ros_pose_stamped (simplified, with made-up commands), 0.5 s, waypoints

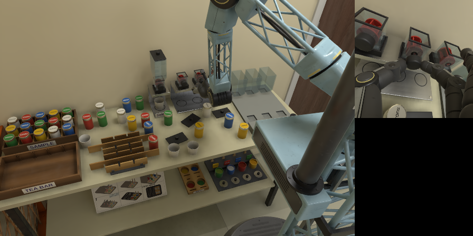R 719 237 167, 92 -2 -38, 12 -93 34, 24, tips 0 -26 175, 30 95 176, 0 22 177, -30 94 176. Base. Camera -402 600 962, 73 -15 -66, -19 -98 1
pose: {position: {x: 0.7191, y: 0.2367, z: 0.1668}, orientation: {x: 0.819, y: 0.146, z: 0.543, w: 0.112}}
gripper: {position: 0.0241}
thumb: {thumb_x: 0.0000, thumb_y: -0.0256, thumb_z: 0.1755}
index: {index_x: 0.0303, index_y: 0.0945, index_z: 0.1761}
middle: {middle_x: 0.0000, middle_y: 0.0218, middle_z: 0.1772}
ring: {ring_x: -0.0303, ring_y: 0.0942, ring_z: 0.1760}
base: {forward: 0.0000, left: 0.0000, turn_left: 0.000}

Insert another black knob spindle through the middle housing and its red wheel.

pose: {position: {x: 0.7311, y: 0.2389, z: 0.1663}, orientation: {x: 0.821, y: 0.147, z: 0.540, w: 0.111}}
gripper: {position: 0.0091}
thumb: {thumb_x: 0.0000, thumb_y: -0.0161, thumb_z: 0.1725}
index: {index_x: 0.0303, index_y: 0.0942, index_z: 0.1762}
middle: {middle_x: 0.0000, middle_y: 0.0079, middle_z: 0.1726}
ring: {ring_x: -0.0303, ring_y: 0.0943, ring_z: 0.1760}
base: {forward: 0.0002, left: 0.0000, turn_left: 0.000}
